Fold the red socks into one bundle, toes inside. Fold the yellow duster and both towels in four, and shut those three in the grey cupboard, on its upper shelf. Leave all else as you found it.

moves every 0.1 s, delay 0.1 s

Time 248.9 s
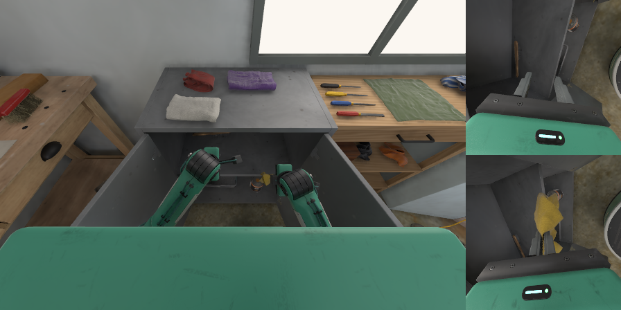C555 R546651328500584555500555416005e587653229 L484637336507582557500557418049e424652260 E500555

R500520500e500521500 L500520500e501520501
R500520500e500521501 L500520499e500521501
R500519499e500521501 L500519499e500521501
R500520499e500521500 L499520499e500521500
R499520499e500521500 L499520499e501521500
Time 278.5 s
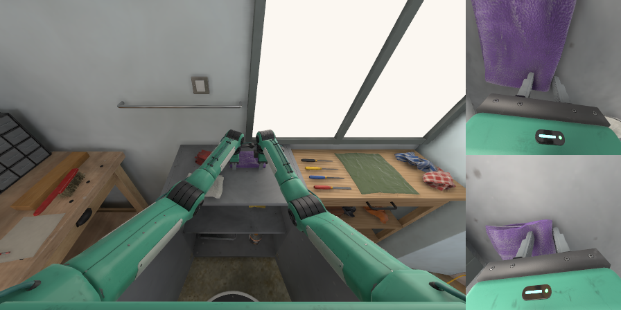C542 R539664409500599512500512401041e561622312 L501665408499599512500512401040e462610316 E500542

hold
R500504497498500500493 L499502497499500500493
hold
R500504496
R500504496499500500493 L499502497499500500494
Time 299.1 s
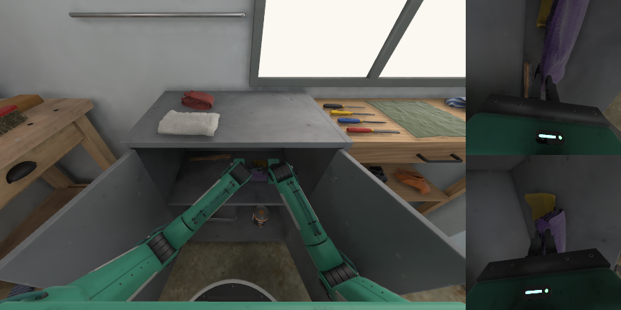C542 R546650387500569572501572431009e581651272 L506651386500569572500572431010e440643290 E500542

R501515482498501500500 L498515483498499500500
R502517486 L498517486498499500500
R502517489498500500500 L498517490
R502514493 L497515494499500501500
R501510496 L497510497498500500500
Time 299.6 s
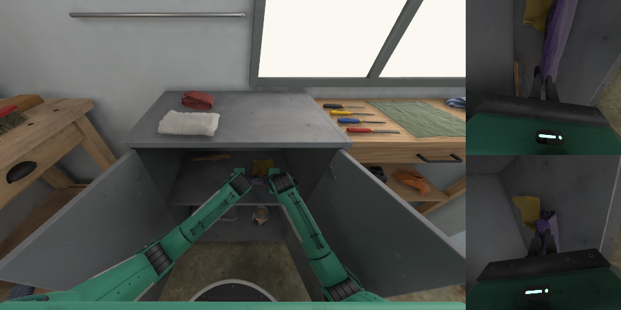C542 R546658380500571570500570429009e581654263 L506659379500571570500570429010e438647283 E500542

R501506498 L497506498
hold
R502500500 L498501501500499501500
L498500501
hold
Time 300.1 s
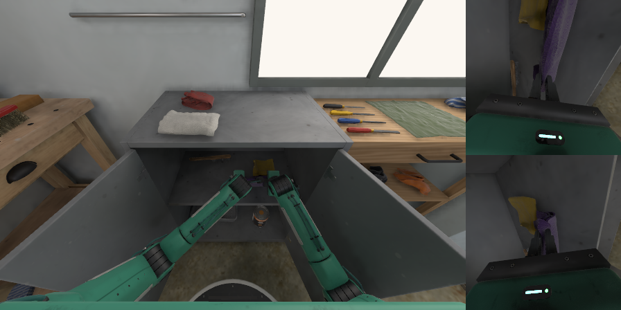C542 R546660379500571570500570429009e582654261 L506661378500572570500570428010e437647282 E500542

R502501500499500499500 L498501500
R502506497497500499500 L497506497497499500500
R502511493495501499500 L497512493495499500500
R502515491493501500500 L497515492494500501500
R502516491492500500500 L497516492493500501504
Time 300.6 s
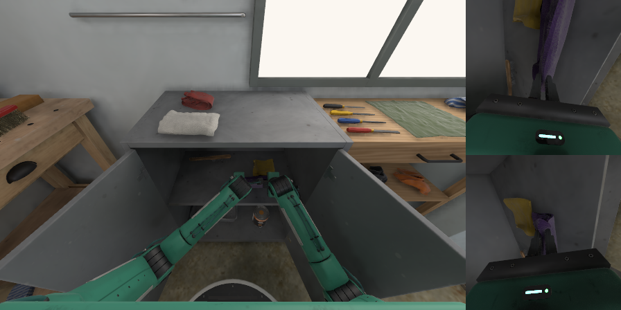C542 R546664377500575566500566425009e582654261 L506665376500575566500566425010e438648281 E500542

R502516491492500499500 L497516492492499501500
R502515491493500499500 L497515493492499501500
R502509494495501499500 L497510496
hold
hold
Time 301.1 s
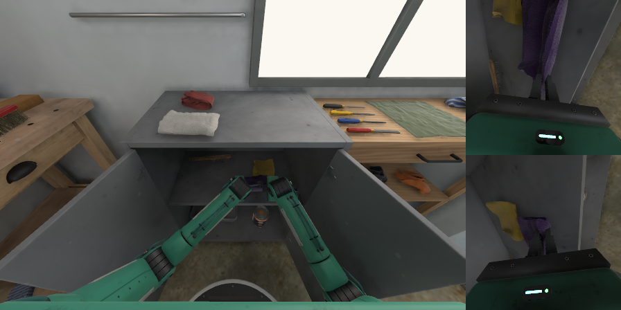C542 R546670373500582558500558418009e582655260 L506671372500581558500558419009e439649280 E500542

hold
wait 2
R502504498502500500500 L497503498502499500500
R502506496505500500500 L497506496505499500500
R502507495507500499500 L497507495507500501500
R502506495507500499500 L497506496507500501500
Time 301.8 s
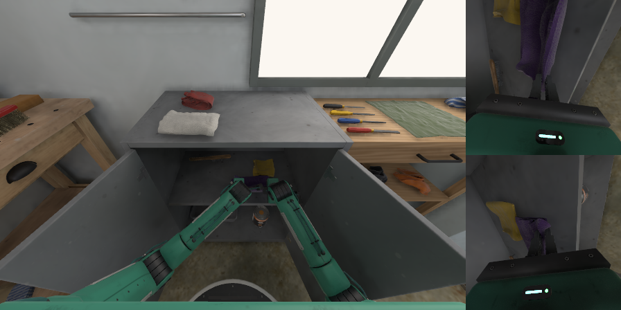C542 R546672372500579562500562421009e582655257 L506673371500579562500562421009e438650278 E500542

R502504497 L497504498
hold
hold
R502500500500501499514 L497500501500499501514
R502499502 L497498503
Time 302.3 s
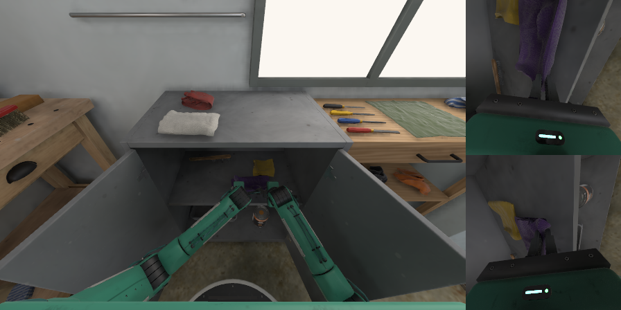C542 R546673371500576565500565424009e584656253 L506674370500576565500565424011e436651275 E500542

R501497504500500500520 L497496505501500500515
R500496505500500500500 L499495505500500500500
R500495503 L500496503
R500496494e497502495 L500497494
R500497483 L499498483
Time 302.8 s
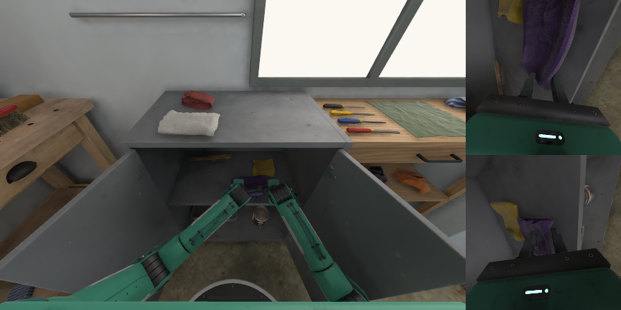C542 R547671373501576565500565424034e583656255 L505672372499576565500565424035e436650277 E500542

R499497473 L499497474
R499494470500500500505 L500494471500500500505
R498488471499500500500 L500488472499500500500
R498480474498500500503 L499480475499500500500
R497475478 L499475479498500500503
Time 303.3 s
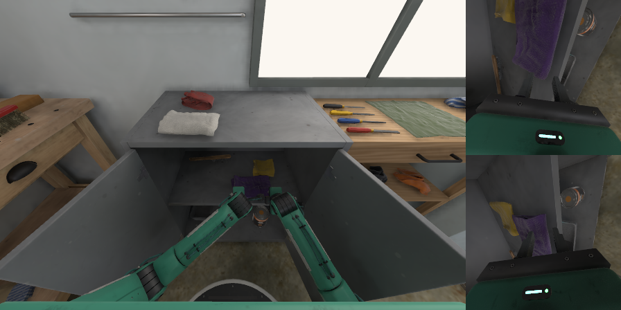C542 R546667359501576565500565424042e585657245 L505668358500576565500565424040e434653270 E500542

R497473482499500500500 L499473483498500500504
R498476487498500500500 L499476488
R499481492e496501506 L500481493
R499489496e495501503 L500489497
R499496499500500500503
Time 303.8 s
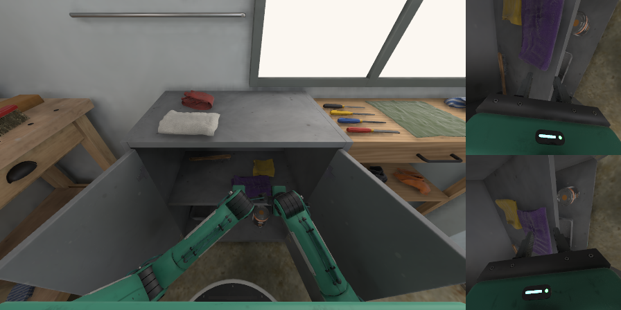C542 R545656351500578563500563422042e585657244 L505657351500577563500563423044e435653270 E500542

hold
hold
R500499499 L500499499
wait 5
L500499500
hold
hold
L500499500
hold
hold
Le512504489
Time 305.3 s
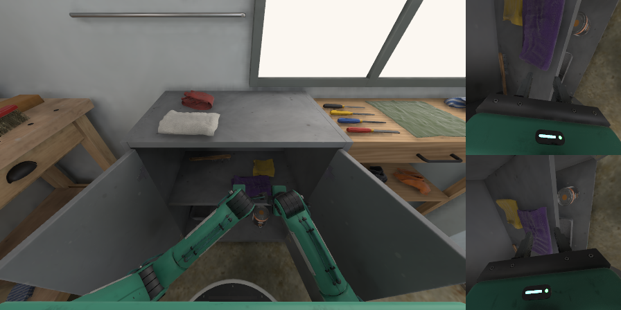C542 R545655351500578563500563422045e585657245 L505656351500577563500563423044e435653270 E500542

Le522508478
Le526507474
Le521504481
hold
hold
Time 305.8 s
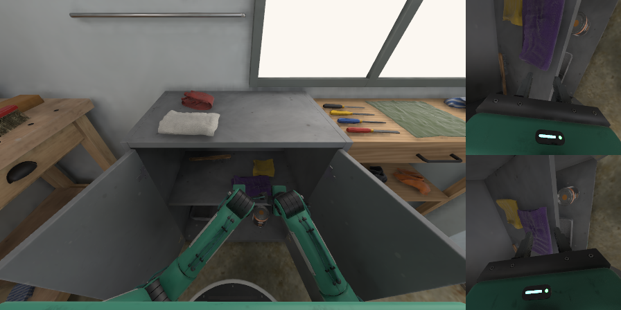C542 R545655351500578563500563422045e584657245 L505657351500578563500563422044e445656261 E500542

hold
hold
R497493492 L497493492499500500500
R494487484499500500503 L494487484499500500503
R490481478498500500500 L491482477499500500500
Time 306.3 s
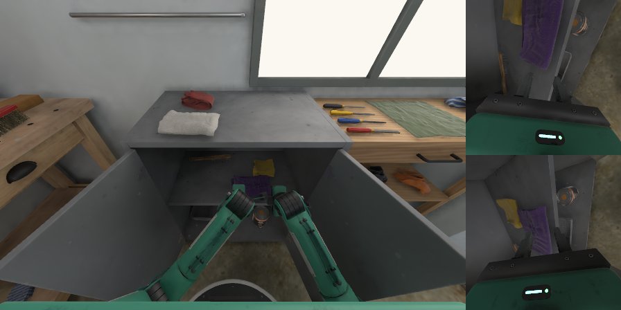C542 R544653348500578562500562422048e584657244 L504654348500578562500562422047e445657259 E500542

R486478475498500499500 L487479474498499500500
R482478475498500499500 L483478474497500500503
R479480477498500500503 L481479477497500500504
R477482482498500500500 L478482481
R477485485497500500500 L477485484498500500500
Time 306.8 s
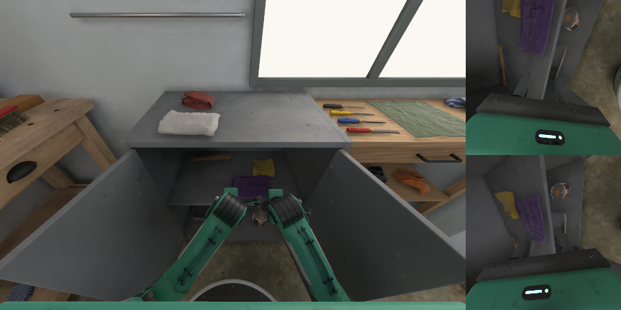C542 R536643336501580560500560420051e579658245 L497644337500580559500559420051e443657256 E500542

R480489490 L480489489498500500500
R485492493499500500500 L486492493498500500500
R491495496e489501503 L492495496
hold
hold
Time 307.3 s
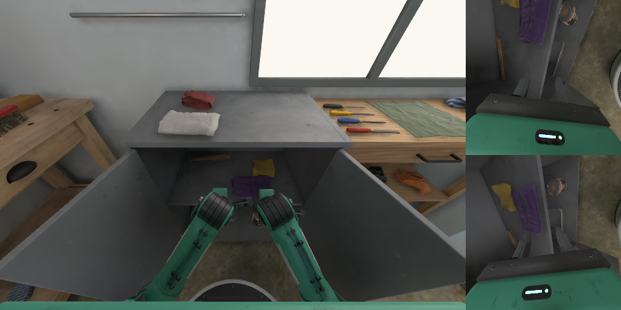C542 R528639332501582558500558418051e570659249 L489640332500582557500557418051e439658255 E500542

hold
hold
R500496500e500497500 L500496500e502497498
R500493499e500493500 L500493500e502493498
R500489499e500489500 L500489499e500490498
R500486499e500487500 L500486499e500487499
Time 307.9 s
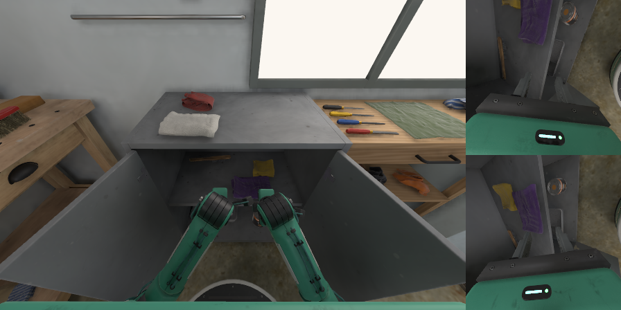C542 R528639332501582557500557418051e570659249 L489640332500582557500557418051e440658255 E500542

R500483500e500483500 L500483499e500483500
R500480500e500481500 L500480499e499481500
R500477499e499479502 L500477499e500479501
R500474499e498479504 L500475500e502479503
R500475499e498479504 L500475500e502479503
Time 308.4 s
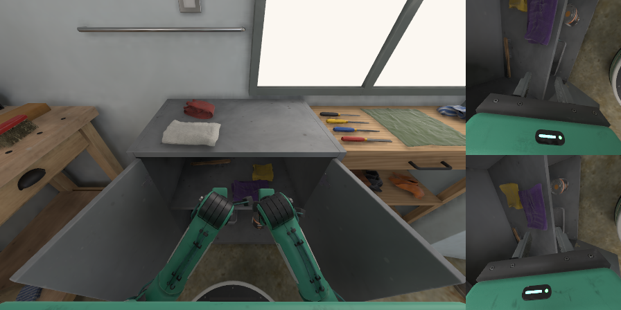C542 R528638332501582558500558418051e570660250 L489639332500582557500557418051e440659255 E500542

R500477499e499479503 L500476499e501479502
R499479499e500480501 L500479499e500480500
R499480499e500480500 L500479499e500480500
R500480500e500480500 L499479499e500480500
R500480500e500480500 L499480499e499480499
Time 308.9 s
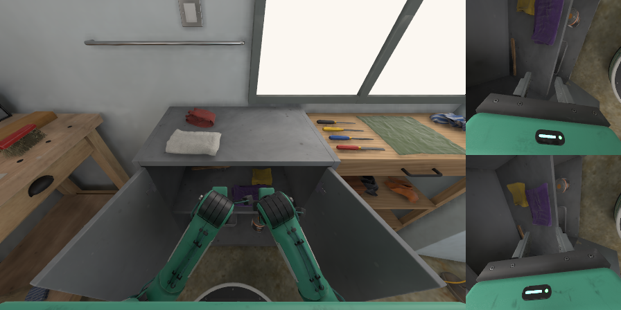C542 R528637332501582558500558418051e569660251 L489638332500582557500557418051e440659256 E500542

R500479499e500479500 L500480499e499480499
R500478499e500479501 L500479499e500479500
R500479499e500479500 L500479500e500479500
R500479499e500479500 L500478500e500479501
R500479499e500479500 L500479499e500479500
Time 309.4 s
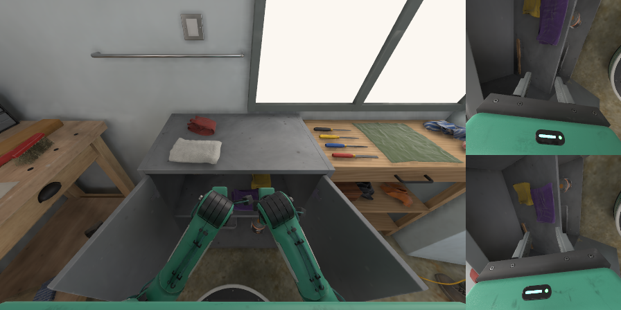C542 R528637332501582557500557418051e569659250 L489638332500582557500557418051e440658256 E500542

R500479499e500479500 L500480499e499480499
R499478499e499479501 L500478499e500479500
R499478499e499479501 L500478499e500479500
R500479500e500479500 L500479499e500479500
R500479499e500479501 L500479499e500479501
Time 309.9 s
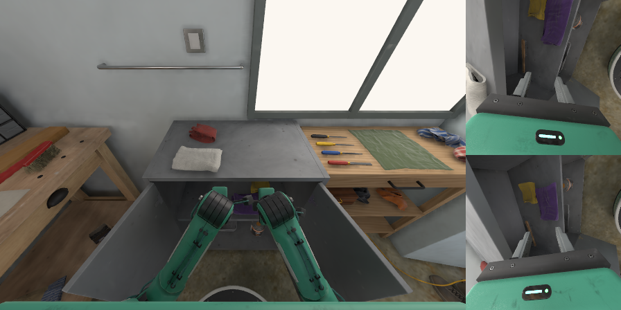C542 R528637332501582558500558418051e569660250 L489638332500582557500557418051e440659256 E500542

R500478499e500479501 L500478499e500479501
R500479499e500479500 L500479499e500479500
R500480499e500480499 L499480499e499480499
R500479499e500480501 L499478499e500480501
R500479499e500480502 L500478499e501480501
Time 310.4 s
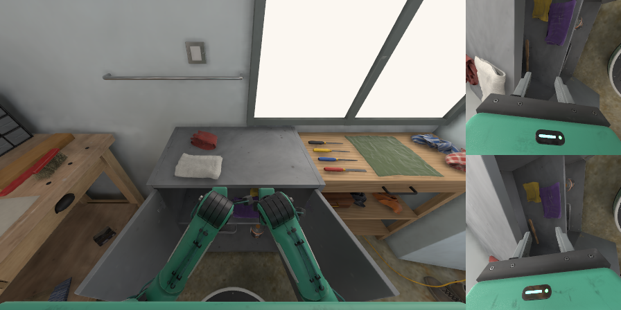C542 R528638332501582557500557418051e569660250 L489638332500582557500557418051e440659256 E500542

R500480499e500480501 L500480500e500480500
R499479499e499480501 L500480499e500480500
R499479499e499480501 L500480499e500480500
R500479499e499480501 L500479499e500480500
R500481499e500480499 L500480499e499480499
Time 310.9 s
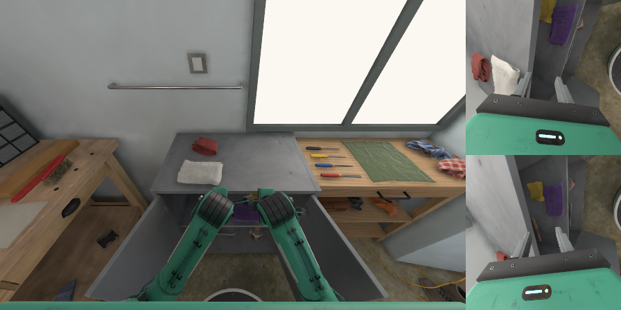C542 R528637332501582557500557418051e569660250 L489638332500582557500557418051e440659256 E500542

R500479499e500479501 L500479499e500479500
R500479499e500479501 L500479499e500479500
R500478499e500479501 L499478499e500479501
R500479499e500479501 L499479499e500479500
R500478499e499479501 L500478499e500479501
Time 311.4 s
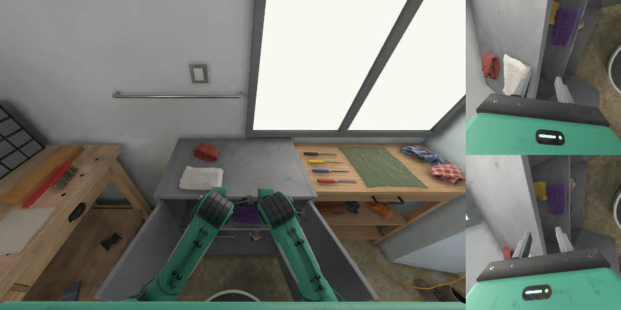C542 R528637332501582557500557418051e569660250 L489638332500582557500557418051e440659256 E500542

R499479499e499479501 L500479499e500479501
R499479499e500480501 L500479499e500480500
R500480499e500480501 L500480499e500480500
R500481499e500480499 L500481499e499480499
R500484499e501480496 L500484499e498480497
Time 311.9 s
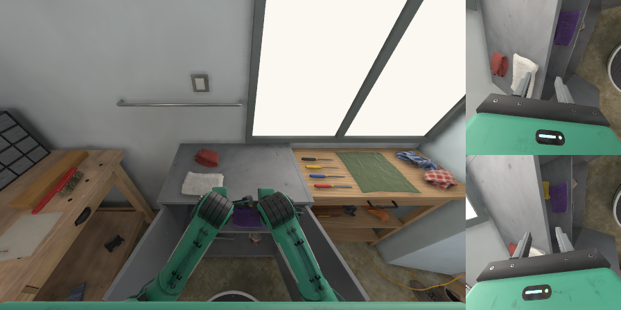C542 R528638332501582557500557418051e569660250 L489638332500582557500557418051e440659256 E500542

R500487499e502483496 L500487499e497483496
R500491499e501489499 L499491499e498489498
R500494499e500495501 L499494499e500495500
Le501498501
hold
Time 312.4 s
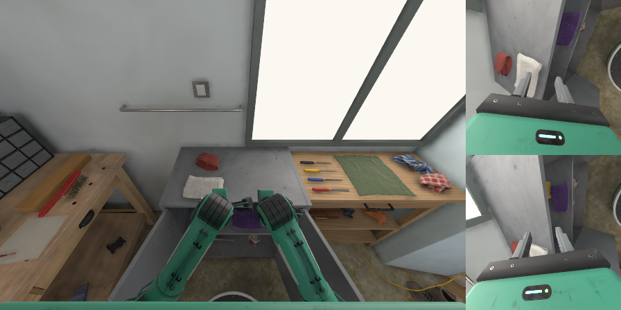C542 R528639332501582557500557418051e570659249 L489640332500582557500557418051e439658254 E500542

hold
R489499504498500500500 L490499504498500500500
R476500510496500500500 L478501510496500500500
R464502516493500500500 L466504516494500500500
R457505519492500500500 L459506520492500500500
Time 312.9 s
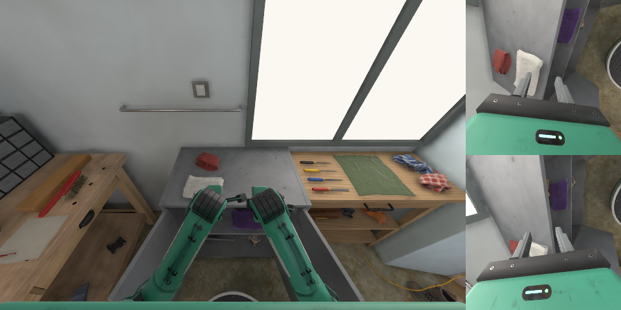C542 R521640336500584554500554416051e565658253 L482641335500584553500553416051e437658256 E500542

R456506519492500500500 L458508521492500500500
R458507519492500500500 L460510521492500500500
R460509520491500501500e471487528 L462510521491500500500
R461511520491500501500e485484537 L464512521491500500500
R463515520490500500500e492482539 L466516522490500501500
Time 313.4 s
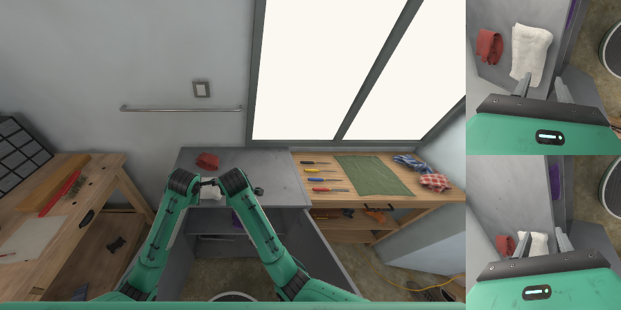C542 R498645347500592539500539408051e547653268 L461646347500592539500539408051e428655262 E500542

R466519520489500500500e492480536 L468520522489500501500
R469521518490500501500e487482527 L471521520490500500500
R473521515491500501500e487484522 L476521517491500500500
R480518511493500501500e493486520 L482517513493500500500
R487513508495500501500e495489515 L488512510496500501500
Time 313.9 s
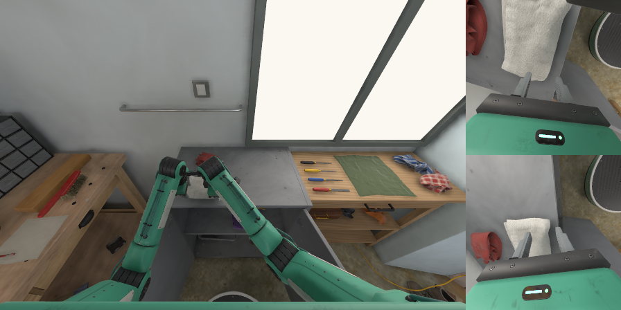C542 R481656357501598521500521402051e541643284 L445657358501598520500520402051e422652270 E500542

R495507504497500501500 L495505505498500501500
hold
R501499499
hold
hold
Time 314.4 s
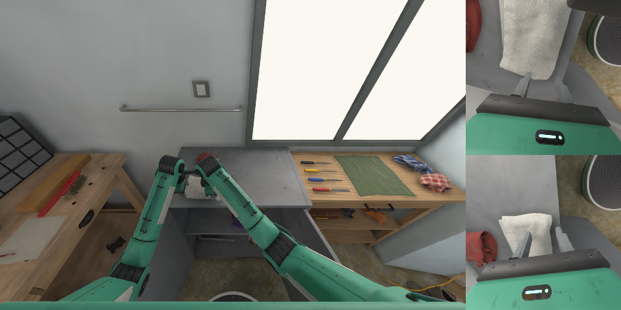C542 R478659359500599517500517401051e539640288 L442660360500598518500518402051e421651272 E500542

hold
R502499499
R503499499 L502499499
hold
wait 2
R500506500499500500500 L501506498499500500500
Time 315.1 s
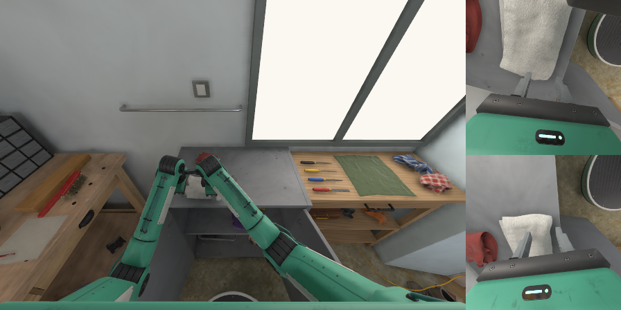C542 R478659359500599517500517401051e539640288 L443660360500598518500518402051e421651272 E500542

R500513501497500500500 L502514498497500500500
R501516501496500500500 L502517498496500500500
R501516501497500500500 L502516498497500500500e505501499
R501516499498500500500 L501516498497500500500
R501515498498500500500 L501515498
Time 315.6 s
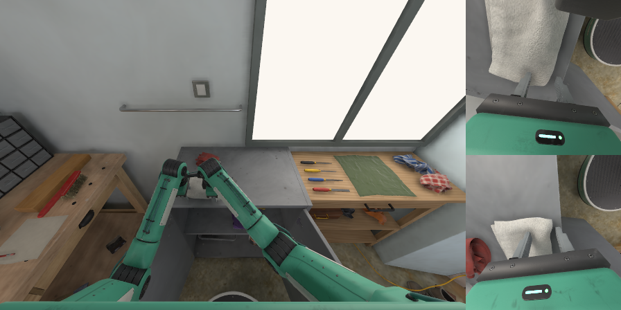C542 R478667360500599512500512401051e539640288 L443668360500599512500512401051e422651271 E500542

R501509499 L501509499
hold
R501503499
hold
R501502499499500500495 L500502499498500500496
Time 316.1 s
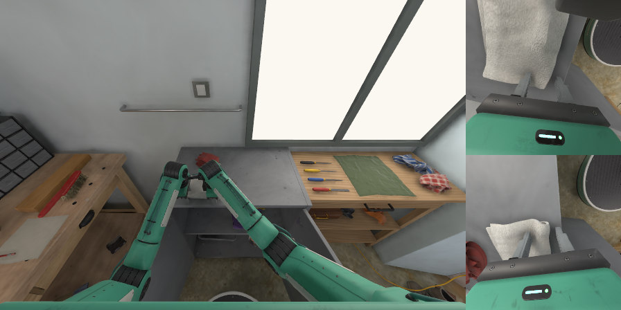C542 R478669360500599511500511401051e539641288 L443671360500599512500512401051e422652270 E500542

R501502500
R501502500499500500493 L501502500499500500493
R501502500 L501502500499500500493
R501502500499500500494 L500502500499500500493
L500502500
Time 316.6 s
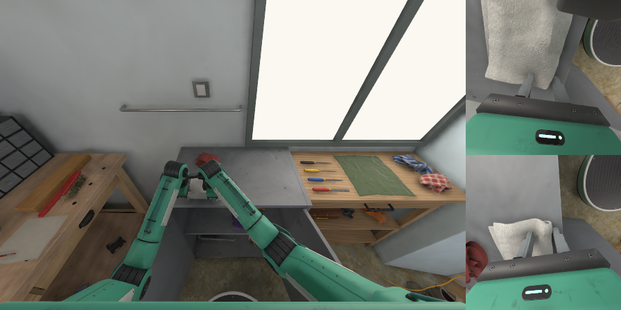C542 R478669361500599511500511401035e539640288 L443670361500599512500512401035e422652271 E500542

R501503500499500500493 L500502500499500501493
R501503501
R501502501499500500494 L500503500499500500493
L500503501
R501503501499500500493 L501503501499500500493
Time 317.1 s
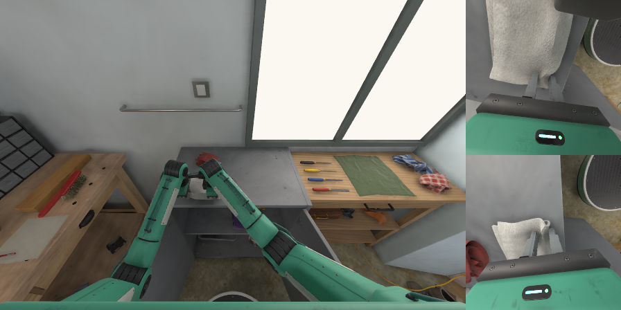C542 R478669361500599511500511401024e539640289 L443670362500599512500512401024e422651272 E500542

L501503501
R502503501500500499493 L500503501499500500493
hold
R502504499499500500494 L501504499500500500494
hold
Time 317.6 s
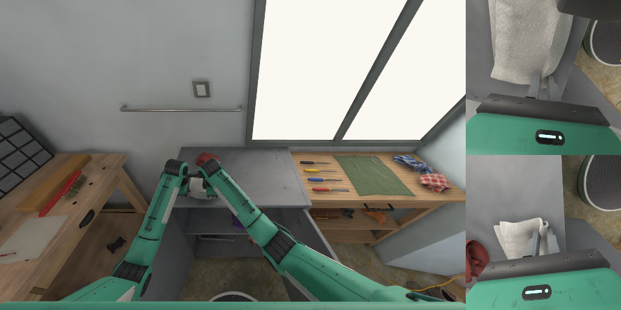C542 R478669362500599511500511401014e538640290 L443670362500599511500511401014e422651273 E500542

R502504499500500500495 L501505499499500500495
hold
L500505499
R502505499499500499500
R502504499499500499495 L500505499500500500496
R502504499499500499504 L500505499500500500504
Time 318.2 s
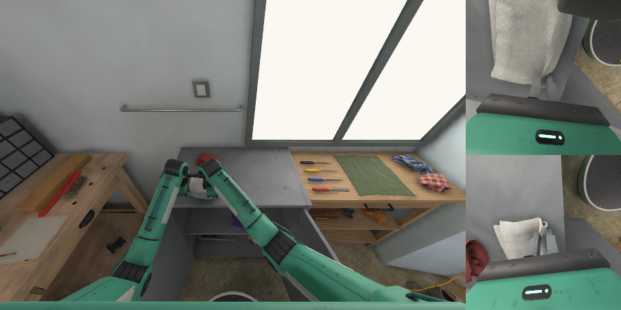C542 R478668362500599511500511401013e539640290 L443670362500599511500511401010e422651273 E500542

R502505499499500500504 L500505498499500501504
hold
L500505499499499500500
hold
hold
